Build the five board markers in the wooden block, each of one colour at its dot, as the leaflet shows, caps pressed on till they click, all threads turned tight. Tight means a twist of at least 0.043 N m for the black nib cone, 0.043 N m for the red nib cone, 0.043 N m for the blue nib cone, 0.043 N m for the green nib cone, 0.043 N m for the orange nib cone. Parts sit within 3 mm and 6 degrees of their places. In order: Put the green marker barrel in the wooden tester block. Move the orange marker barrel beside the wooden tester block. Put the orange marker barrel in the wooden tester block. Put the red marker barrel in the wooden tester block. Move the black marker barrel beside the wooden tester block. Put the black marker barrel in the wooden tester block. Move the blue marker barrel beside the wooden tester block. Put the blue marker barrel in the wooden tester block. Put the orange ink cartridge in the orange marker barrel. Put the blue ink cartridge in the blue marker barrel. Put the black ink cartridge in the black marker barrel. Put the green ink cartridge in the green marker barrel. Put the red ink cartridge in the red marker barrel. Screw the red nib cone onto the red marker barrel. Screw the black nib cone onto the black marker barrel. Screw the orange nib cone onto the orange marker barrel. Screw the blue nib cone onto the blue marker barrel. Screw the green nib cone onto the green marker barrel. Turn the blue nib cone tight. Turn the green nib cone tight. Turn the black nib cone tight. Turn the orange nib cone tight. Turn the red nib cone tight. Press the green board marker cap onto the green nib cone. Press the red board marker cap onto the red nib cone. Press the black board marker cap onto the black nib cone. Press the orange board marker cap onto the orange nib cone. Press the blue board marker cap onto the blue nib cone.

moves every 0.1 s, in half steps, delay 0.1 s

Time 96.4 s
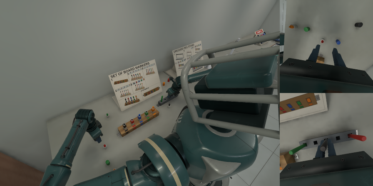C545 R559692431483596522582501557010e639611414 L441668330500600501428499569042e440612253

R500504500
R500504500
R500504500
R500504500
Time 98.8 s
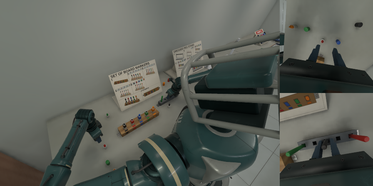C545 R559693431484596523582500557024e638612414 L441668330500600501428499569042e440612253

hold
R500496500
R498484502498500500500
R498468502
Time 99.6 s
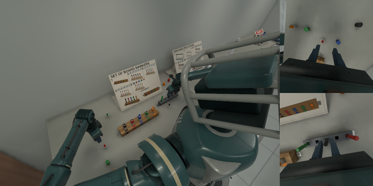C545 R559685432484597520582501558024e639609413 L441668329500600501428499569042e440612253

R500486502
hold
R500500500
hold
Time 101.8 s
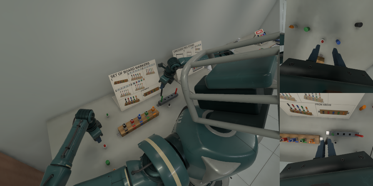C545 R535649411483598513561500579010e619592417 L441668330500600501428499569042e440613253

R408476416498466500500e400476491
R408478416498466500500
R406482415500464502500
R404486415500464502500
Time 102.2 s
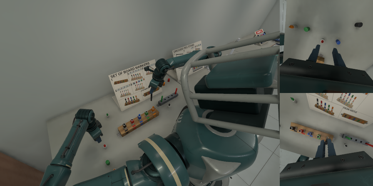C545 R515644394480598508538500592010e597587415 L441668330500600501428499569042e440612253

R406490417498466502500
R404494415498464502500e402500456
R406500415501464504500
R406506417501466506500
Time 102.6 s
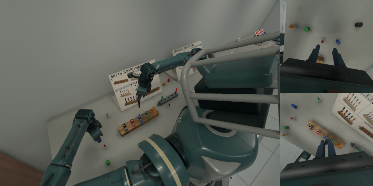C545 R495641375478598502513501599010e575587408 L441668330500600501428499569042e440612253

R412522424501474504500
R424534436501480504500
R453536458
R478530484500496502500
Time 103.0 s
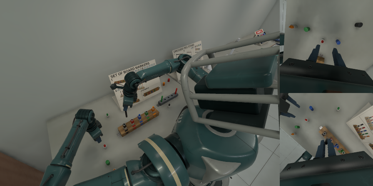C545 R477645359476597498492501600010e557591396 L441668329500600501428499569042e440612253

R494518499
hold
hold
hold
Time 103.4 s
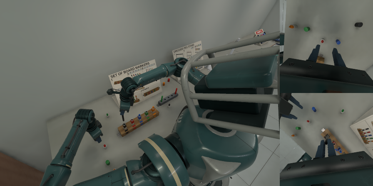C545 R474649356476597497490500600010e554593394 L441668330500600501428499569042e440612253

hold
R502508500
R502518500
R502524500
R500526500
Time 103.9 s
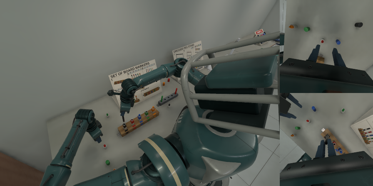C545 R474652356475597497490501600010e554594394 L441668329500600501428499569042e440612253

R500524500
R500518500
R500510500
hold
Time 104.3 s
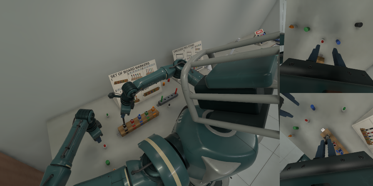C545 R474656356475597497491501600010e554596395 L441668329500600501428499569042e440612253

hold
hold
R500506500
R498514500500500498500
R498518500
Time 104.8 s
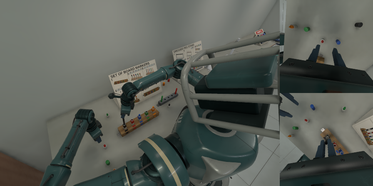C545 R474657356475597497491501600010e554597395 L441668329500600501428499569042e440612253

R500520500
R500530500
R500544500
R500562500
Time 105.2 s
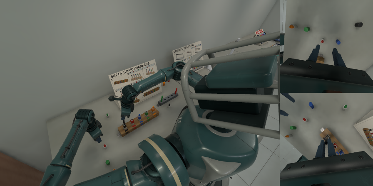C545 R474663356476597497491501600010e553599394 L441668329500600501428499569042e440612253

R500570500
R500560500
R500546500
R500528500
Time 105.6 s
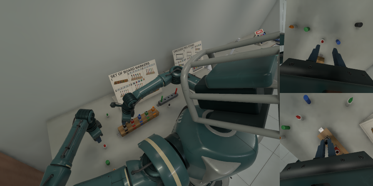C545 R474676356476597497491501600010e552606394 L441668330500600501428499569042e440612253

R500514500
R500504500
hold
hold
R500502500500500500520
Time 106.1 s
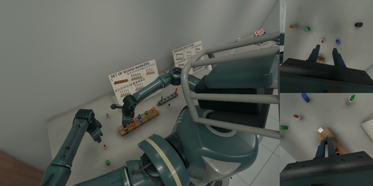C545 R474679356476597497491501600010e551608394 L441668329500600501428499569042e440612253

R500500500
hold
R500496500
R503484504
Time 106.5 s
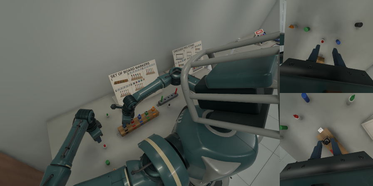C545 R474679356476597497491501600030e551608394 L441668329500600501428499569042e440612253

R512470510
R538464535500506498500
R565466563497512495500e560468553
R583474579496518491500e577466560
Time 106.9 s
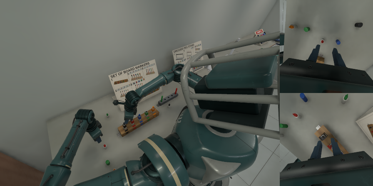C545 R479673361477597497494501600030e555605398 L441668329500600501428499569042e440612253

R590482584496520489500e585476559
R592486586496522489500
R595490589498524488500
R595494589498524488500
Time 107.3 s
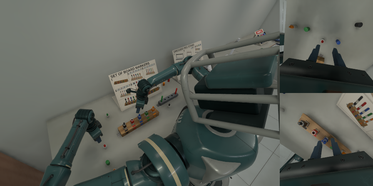C545 R498669379483599498509504600030e573600410 L441668330500600501428499569042e440612253

R595496587498522488500
R595498587500522488500
R597500589500522488500e587492517
R595502587500524488500e586492512
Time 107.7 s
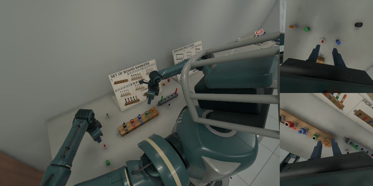C545 R519668398491600499526503597030e593599417 L441668330500600501428499569042e440612253

R592506586500522490500e585502508
R588514585500520490500e576504503
R578520572500514492500
R550524547501508496500
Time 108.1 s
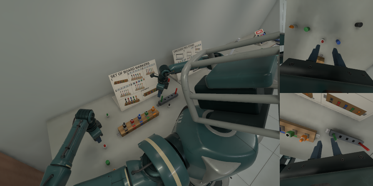C545 R538670416498600499540501592030e611598419 L441668330500600501428499569042e440612253

R523524522
R505516507
hold
hold
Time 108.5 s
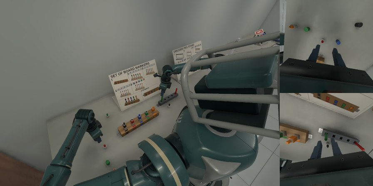C545 R543674420499600500542501591030e617600419 L441668329500600501428499569042e440612253

hold
hold
R500516498
R501530496500500498478
R502536498
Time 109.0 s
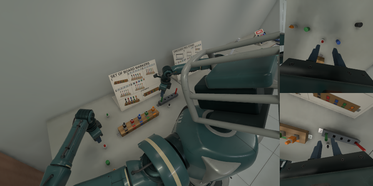C545 R543676420499600500542501591030e617601419 L441668329500600501428499569042e440612253

R500530500
R500520500
hold
hold
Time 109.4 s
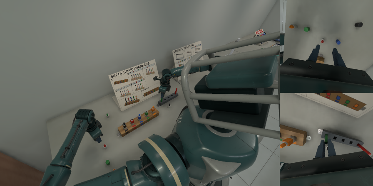C545 R543681420500600500542500591010e615604419 L441668329500600501428499569042e440612253

R500506500500500500497
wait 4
R502490500500502500500
R502470500500504500500
R498442498500512500500 L500500500
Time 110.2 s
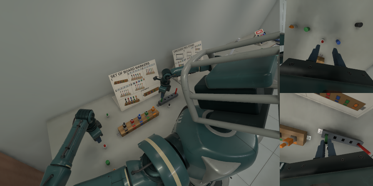C545 R543679420500600500543500590010e616603419 L441668330500600501428499569042e440612253

R492426491500520500500
R474422471500524500500
R452428444498526500500e458456494
R436440423498528500500
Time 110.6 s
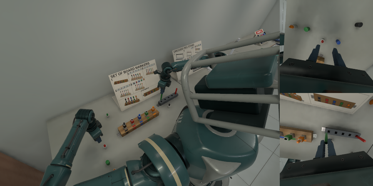C545 R539664416500600500555500583010e615598418 L441668330500600501428499569042e440612253

R426452413500528500500
R423464411500528500500
R421472408500528500500
R425484411498528500500e407480474
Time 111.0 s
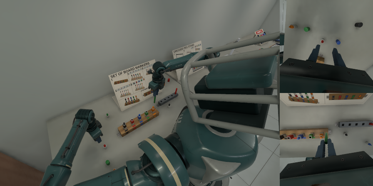C545 R524655398500600500571500570010e599590416 L441668330500600501428499569042e440613253

R433496417498524500500e417482470
R455508448498518502500
R477516474500510502500
R493512493
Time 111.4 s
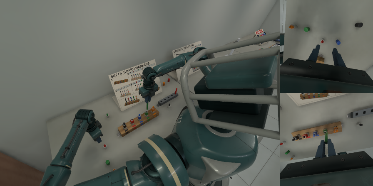C545 R512654383500600499582501558010e582587411 L441668329500600501428499569042e440613253

hold
hold
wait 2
R502508500
R502516498498500498500
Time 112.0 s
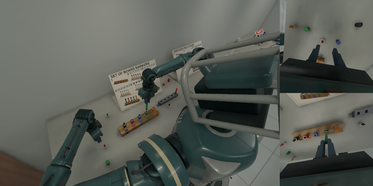C545 R511655383499600499582501558010e581587410 L441668330500600501428499569042e440613253

R500520500
R500522500
R500528500
R500540500
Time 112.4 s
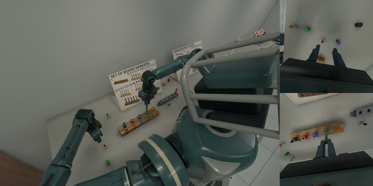C545 R511660382500600498582501557010e580589411 L441668329500600501428499569042e440613253

R500560500
R500574500
R500568500
R500552500
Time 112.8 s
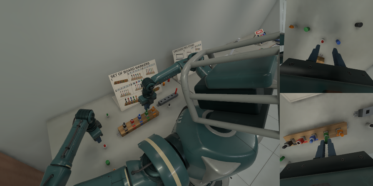C545 R511673382500600498582501557010e579595412 L441668329500600501428499569042e440613253

R500530500
R500516500
hold
R500504500
